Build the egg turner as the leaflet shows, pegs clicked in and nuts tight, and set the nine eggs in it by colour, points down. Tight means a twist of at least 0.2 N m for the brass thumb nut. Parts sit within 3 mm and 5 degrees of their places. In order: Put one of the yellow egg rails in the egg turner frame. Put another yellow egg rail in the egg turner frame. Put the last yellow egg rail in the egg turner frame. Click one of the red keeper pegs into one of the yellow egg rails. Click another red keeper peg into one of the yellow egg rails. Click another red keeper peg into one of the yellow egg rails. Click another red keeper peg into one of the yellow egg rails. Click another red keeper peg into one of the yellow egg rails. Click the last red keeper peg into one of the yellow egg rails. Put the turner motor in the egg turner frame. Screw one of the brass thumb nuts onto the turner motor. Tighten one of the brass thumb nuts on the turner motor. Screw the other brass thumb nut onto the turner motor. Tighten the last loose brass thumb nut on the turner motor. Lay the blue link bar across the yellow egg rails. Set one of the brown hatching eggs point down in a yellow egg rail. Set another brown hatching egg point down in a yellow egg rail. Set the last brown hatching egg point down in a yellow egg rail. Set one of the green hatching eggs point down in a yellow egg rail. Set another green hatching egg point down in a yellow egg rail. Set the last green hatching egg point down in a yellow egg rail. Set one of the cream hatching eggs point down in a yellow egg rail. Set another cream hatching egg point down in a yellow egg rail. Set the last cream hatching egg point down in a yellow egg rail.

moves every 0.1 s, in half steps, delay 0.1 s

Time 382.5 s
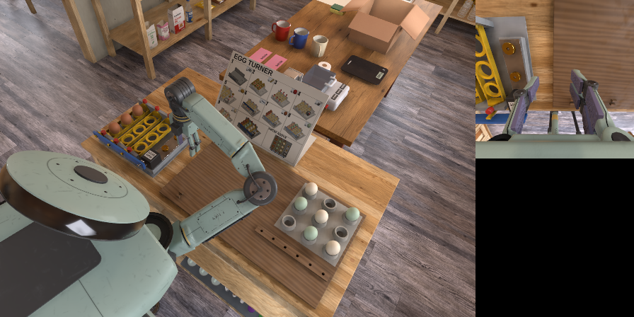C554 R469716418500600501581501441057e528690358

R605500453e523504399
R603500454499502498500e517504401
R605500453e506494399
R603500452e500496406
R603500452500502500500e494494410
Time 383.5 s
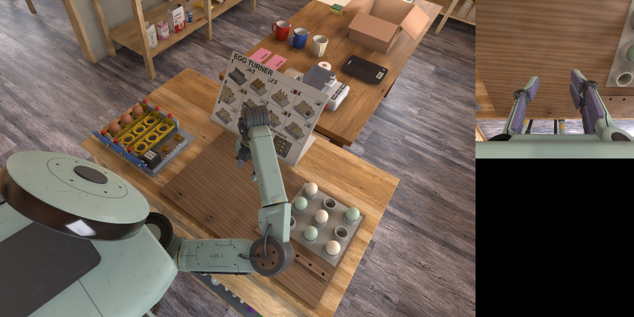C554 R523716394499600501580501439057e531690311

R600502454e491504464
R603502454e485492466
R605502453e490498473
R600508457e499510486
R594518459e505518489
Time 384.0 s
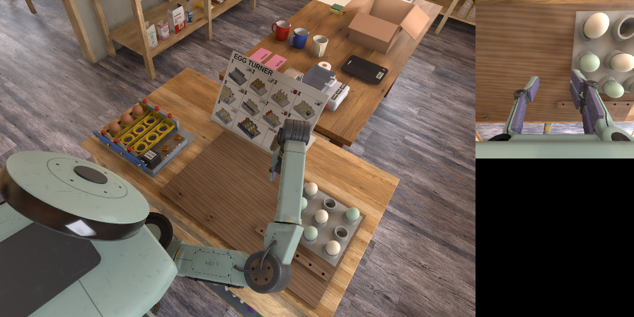C554 R550716382499600500579501439057e528690301

R580526464e506520491
R551534478e500508490
R524536492e493494488
R507524500e491488491
Re495494496
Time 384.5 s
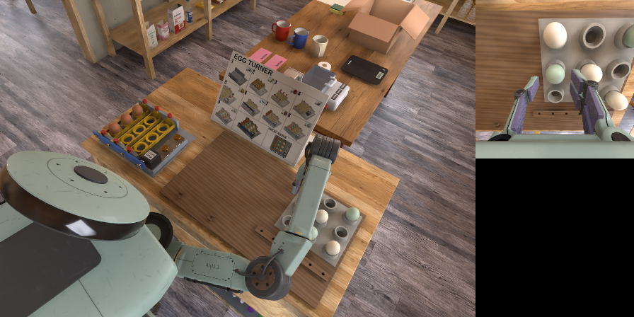C554 R567723374500600500579501439057e528693298

hold
R498500501500502500500
hold
hold
hold
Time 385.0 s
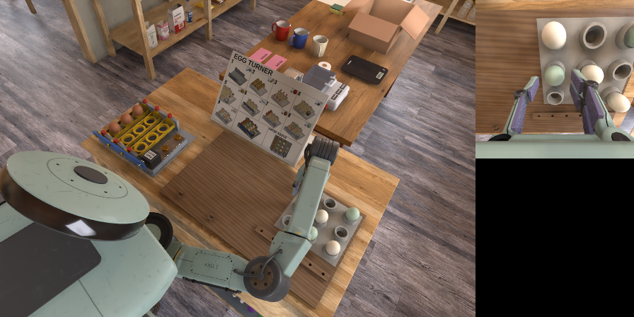C554 R567724374500600500578500438057e528692298

R498524501
R497544500
R498548497
R499536498
R500522500
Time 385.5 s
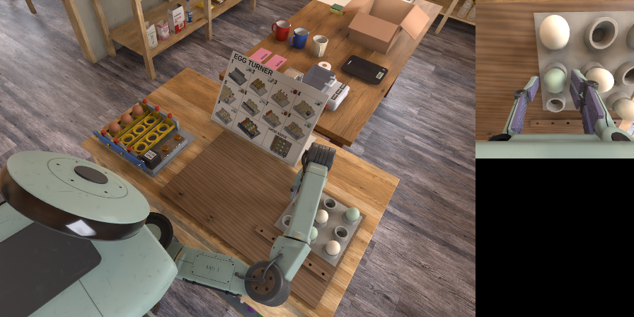C554 R567732374500600500579500438057e528695296

hold
hold
R500498500500500500482
hold
hold
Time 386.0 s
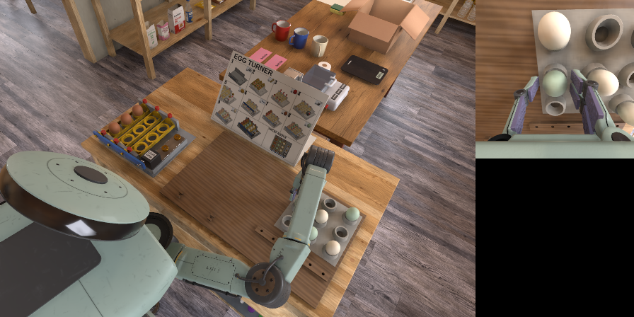C554 R567734374500600500578500438055e529696295

hold
hold
hold
hold
R500500500500500500497
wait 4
R500480500
R498454501
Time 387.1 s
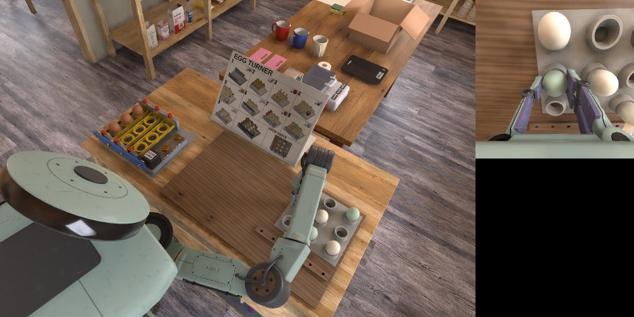C554 R567734374500600500578500438041e529696295

R486426508
R470414520
R447424536500498500500
R427444549
R414468555
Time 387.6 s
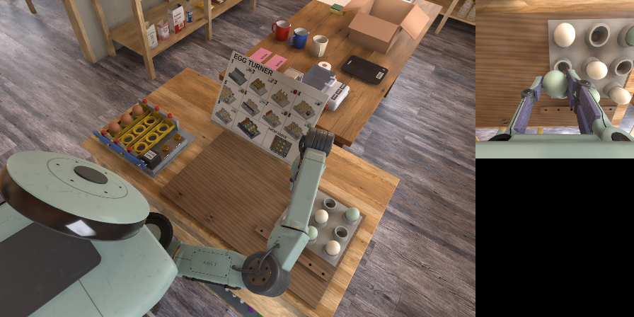C554 R561717378500600500579500438041e527687300

R410482561
R407492563
R407498563500498500500
R404500563e503484545
R404500563e516504555
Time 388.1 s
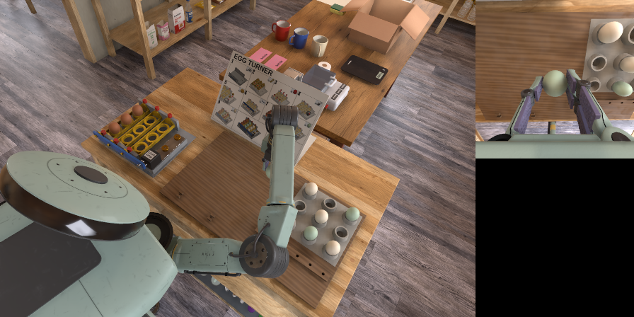C554 R538712393501600500579499439041e525680309

R409500562e515506561
R406500564501498502500e507498567
R407500563e509504573
R404500563e505502581
R406500564e502506588
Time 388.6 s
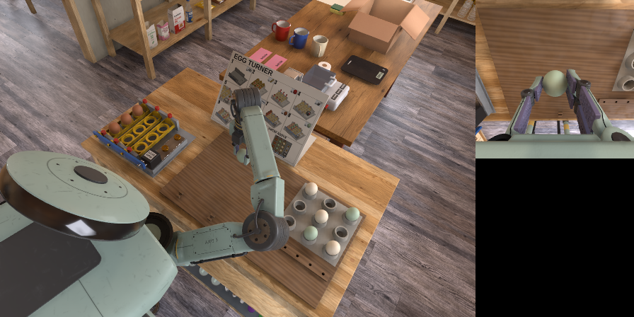C554 R513712409501600500580499440041e527680325

R406500561501498502500e496506590
R406500561e485496585
R409500562e481500589
R404498563e478506598
R409500562500498500500e469500592
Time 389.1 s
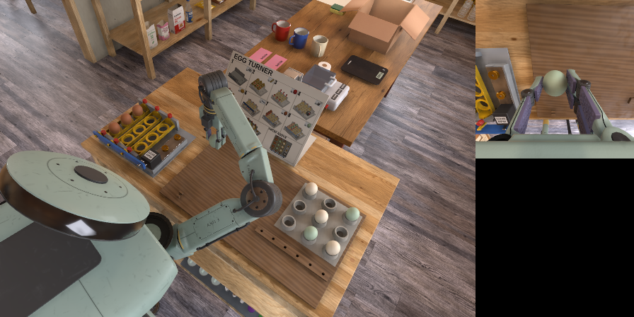C554 R488712426500600500581500441041e525680348

R407500563e458492588
R407500563e457508594
R406500561e453512591
R406502561e443502584
R409500562503498500500
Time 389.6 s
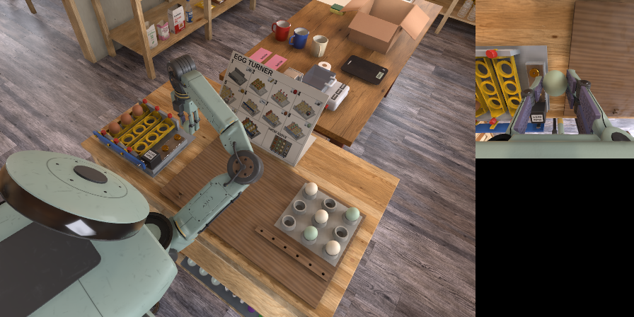C554 R464712442500600499581499441041e514681374

R409500562
R406500564
R407502563
R409510562
R412522559
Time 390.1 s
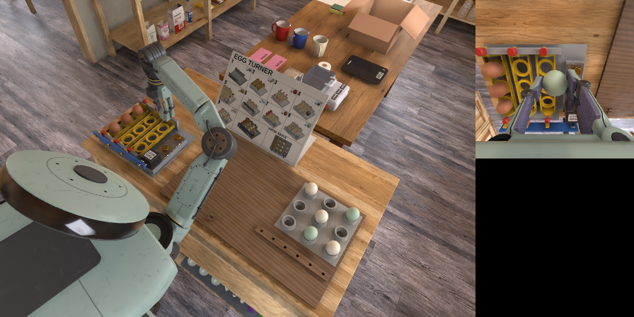C554 R440712458500600500582500442041e494679392

R426540552
R444550539503498500500
R469552522
R490544510
R501526504
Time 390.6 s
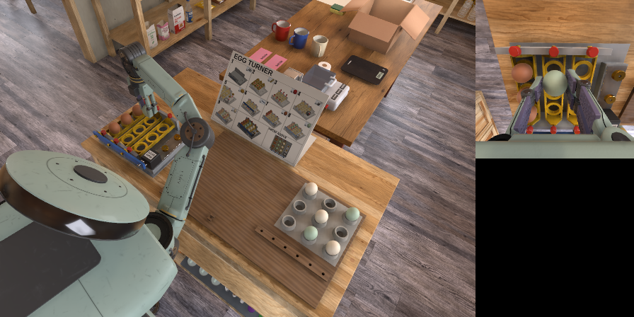C554 R422722469500600500582500443041e479684403

R503508500500500500500
hold
hold
hold
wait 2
R500516500
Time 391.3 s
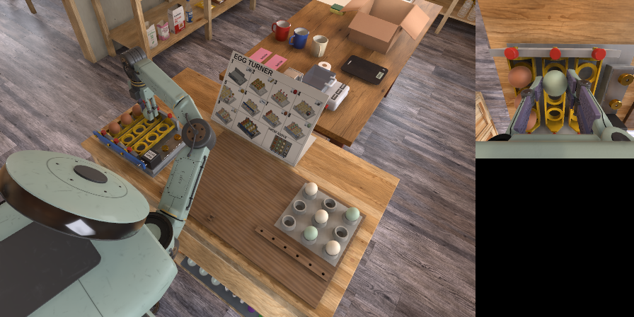C554 R422726470500600500582500443041e480686404

R500532500
R500536500
R500526500
R500514500
R500506500
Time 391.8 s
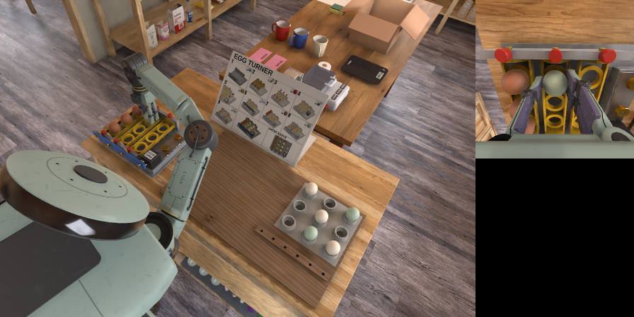C554 R422732470500600500582500443041e482688404

R500502500
R500504500500500500509
hold
hold
hold
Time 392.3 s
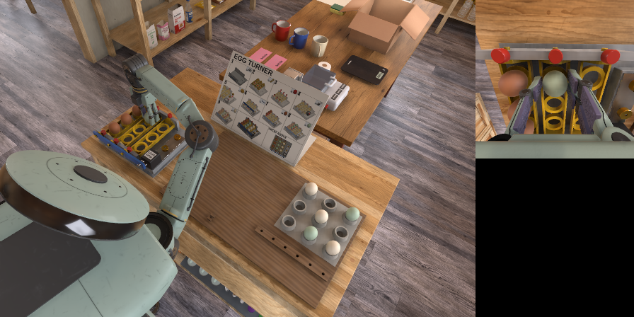C554 R422733470500600500582500443048e483689404

R500498500
hold
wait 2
R500474500
R505446496
R522430479
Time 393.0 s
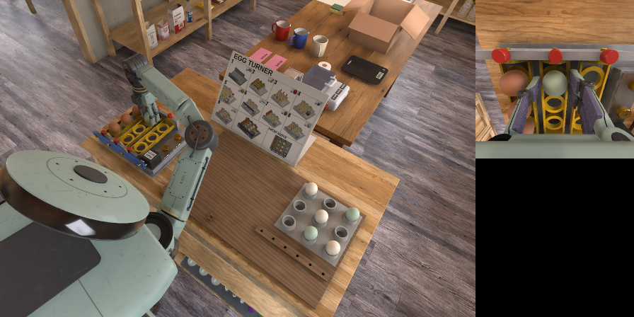C554 R422731470500600500582500443050e482688404

R548434460500500500507
R570450444
R582470435e582488443
R585488430498502501500
R588496428
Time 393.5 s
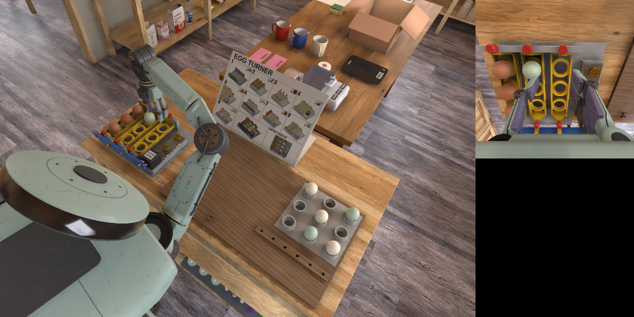C554 R435717459500600501582500443057e493681394

R590500427
R590502427
R587502429
R587500429497502500500
R587500429e561520421
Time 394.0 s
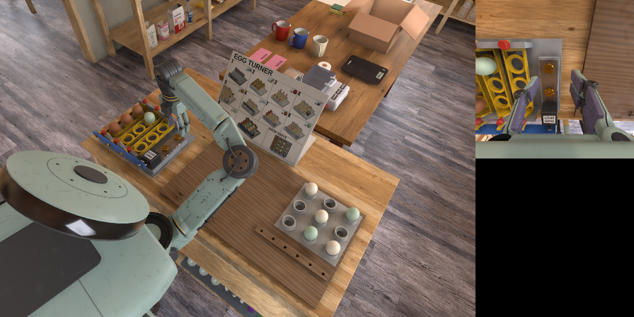C554 R458716440500600501582501442057e514681374

R590502427e559526417
R587502429e550526416
R588500428e543526414
R587500429497502500500
R588502428
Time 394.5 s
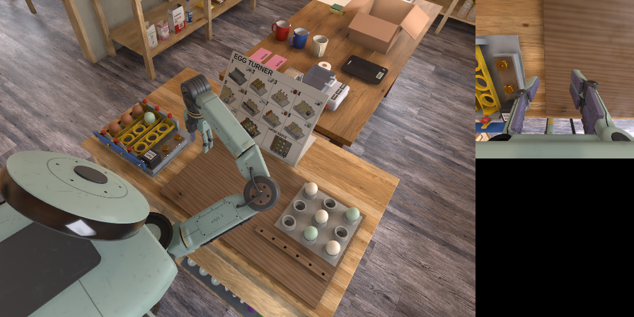C554 R480716422500600501581501441057e528687352

R586502427e518506395
R586500427e508498390
R587500426499502498500e496488386
R588500431e497504398
R588500428e491504403
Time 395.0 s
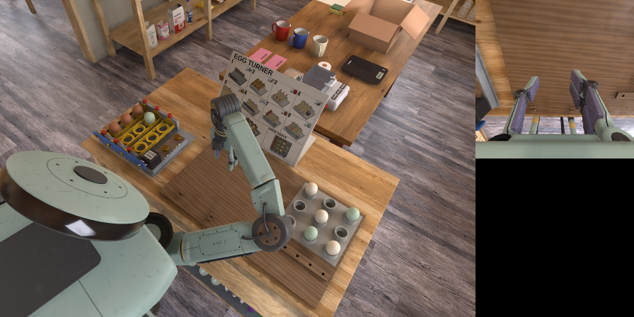C554 R503716403500600501580500440057e533690325

R587500429e485504409
R587500429500502500500e474494410
R585500430e471494420
R588500428e475502429
R588500428e470494435
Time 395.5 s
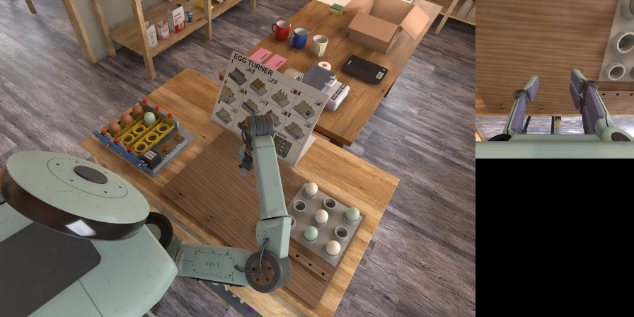C554 R525716385500600501580501439057e528690301

R588500428499502498500e471496444
R587500429e478502457
R587500429e475494459
R585502430e478494467
R587502429499502498500e487504475
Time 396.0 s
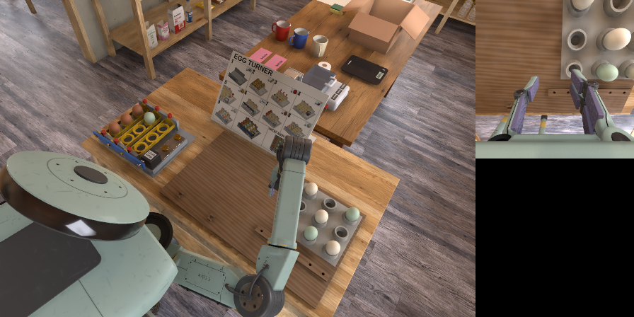C554 R548716366500600501579501439057e522690287

R584510431
R578518438e495512484
R565526447e489498485
R542532466e488494487
R519534486
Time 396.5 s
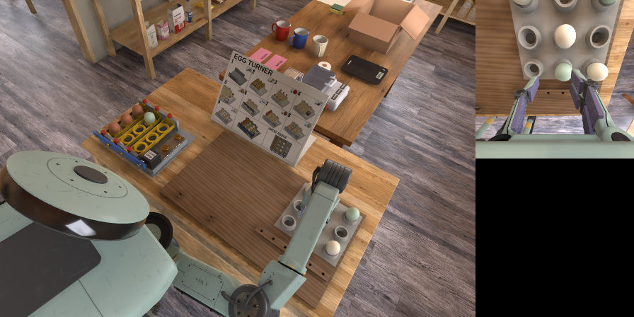C554 R569720349499600501579501438057e519692281

R506524498
R503510500
hold
hold
hold
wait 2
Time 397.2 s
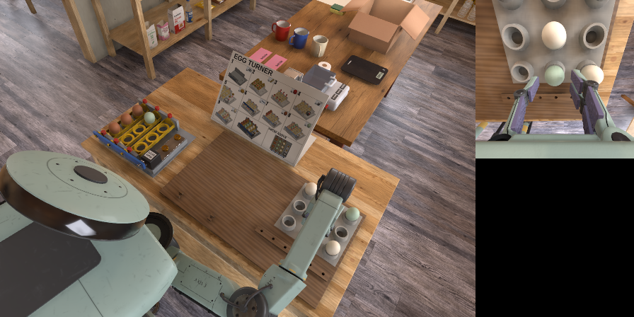C554 R572724347500600500579500438057e518692280

R499522498
R499544498
R499550498
R500538500
R500520500
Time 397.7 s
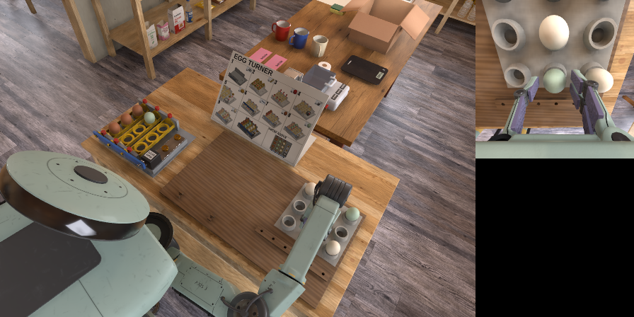C554 R571732347500600500579500438057e518696278

hold
hold
R500500500500500500482
hold
hold
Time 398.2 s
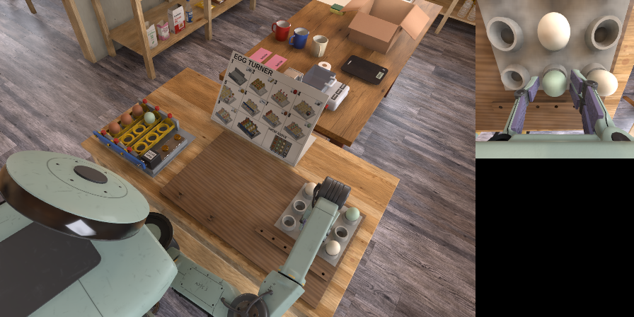C554 R572734347500600500579500438053e519697277

hold
hold
hold
hold
R500500500500500500497
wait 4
R500478500
R497454500
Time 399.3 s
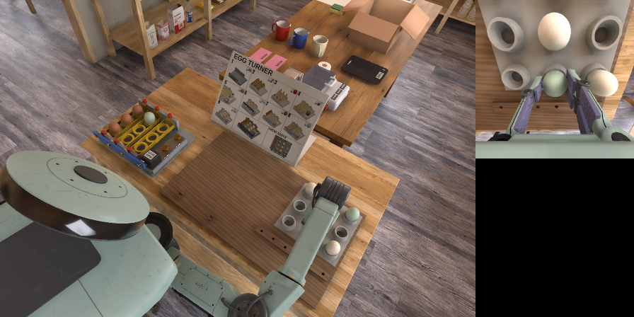C554 R571734347500600500579500438041e519697277

R484426509
R469414522
R445422540e501466524
R423442554e504480522
R412468562e510492520
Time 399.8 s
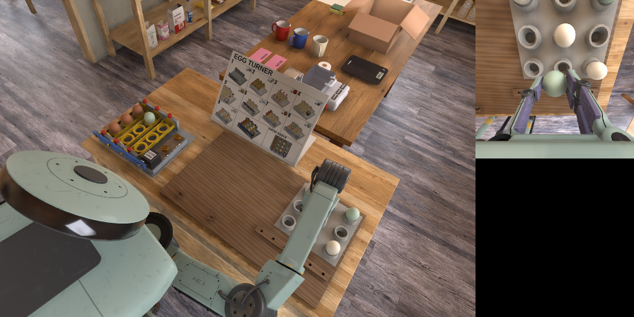C554 R565716351501600500579500438041e517689282

R407484566
R407494566500498503500e512494523
R402500566e514494529
R404502568
R402500569e514486542
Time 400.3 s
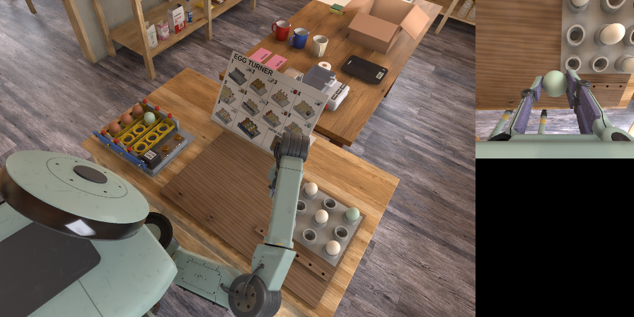C554 R542712368500600500579500439041e520686287

R405500567501498502500e514484547
R405502567e509478550
R404502568e507472557
R405500567e519488570
R405500567e522492581
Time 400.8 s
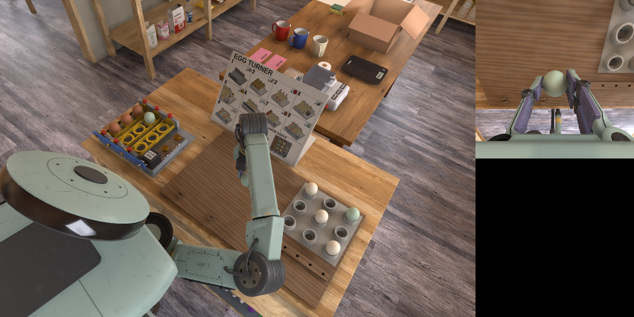C554 R516712385500600500580500440041e522680300

R405502567501498502500e525500591
R401502568e524506604
R405500567e514502607
R405500567e504500611
R404500568501498502500e496502617
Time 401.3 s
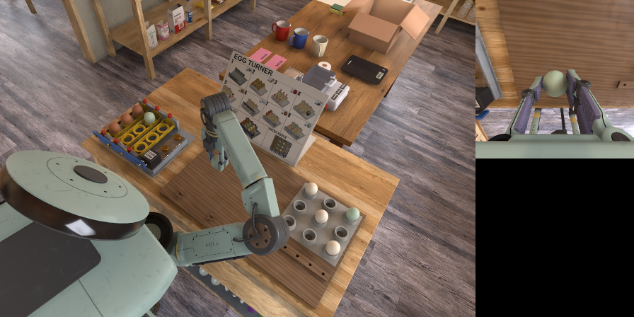C554 R492712402500600500580500440041e527679324

R405500567e490510621
R404500568e477504618
R405500567e471506616
R402500566e458498612
R407502566502498499500e452504607
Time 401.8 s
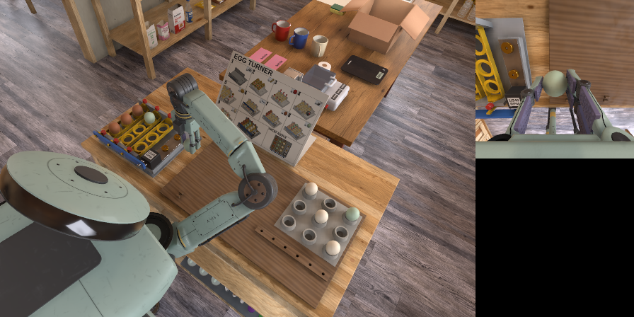C554 R466712420500600500581500441041e523679355

R405500567e444508606
R405500567e435502594
R405500567e428496585
R407502566501498502500e426514589
R405504567e419518586
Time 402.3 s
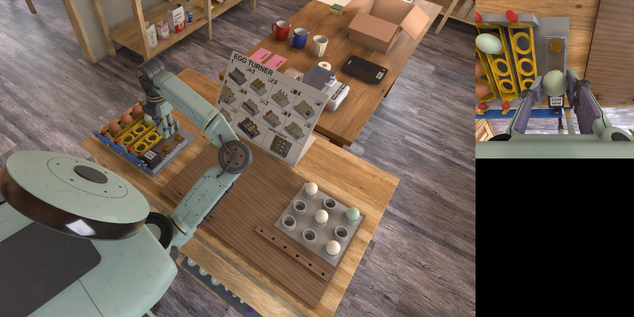C554 R442712437501600499581499442041e507679382

R408512567e416512571
R408520565e415508560
R423536557
R437552546
R466554528
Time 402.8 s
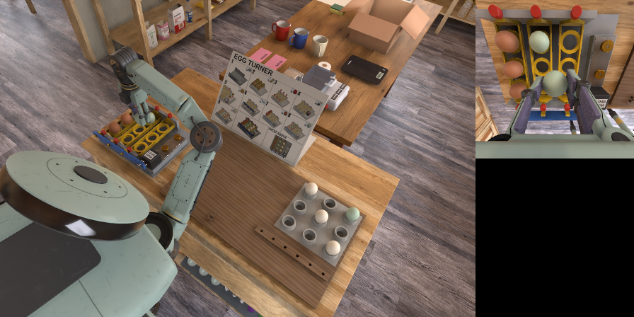C554 R418716453500600499582499443041e485683400

R488548511
R500528503
hold
R501500502
hold
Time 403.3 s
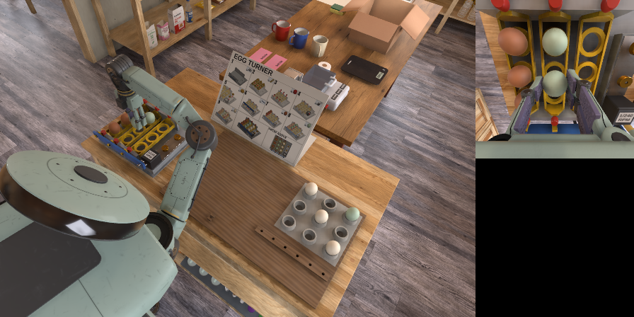C554 R413725457500600500582500443041e483687403

hold
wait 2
R500518500
R501534502
R501536502
R500524500
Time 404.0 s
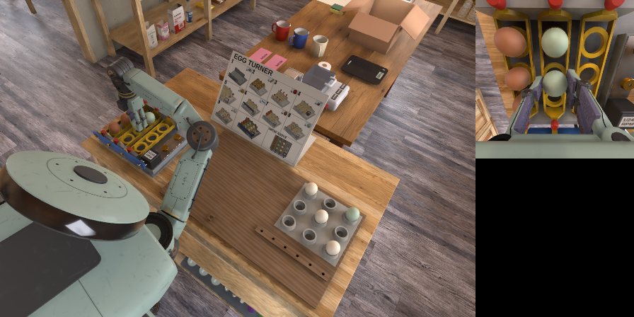C554 R413729457500600500582500443041e484689404

R500512500
R500508500
hold
R500504500500500500509
hold
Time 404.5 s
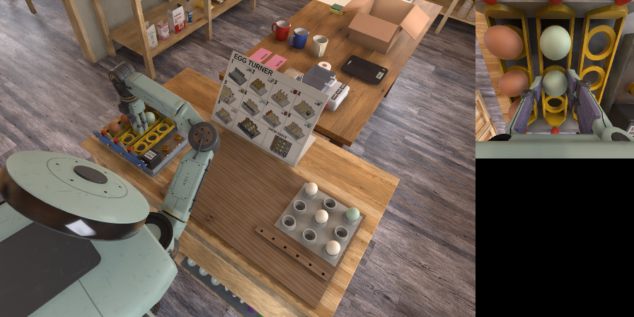C554 R413732457500600500582500442041e484690404

hold
hold
R500498500
hold
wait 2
R500496500
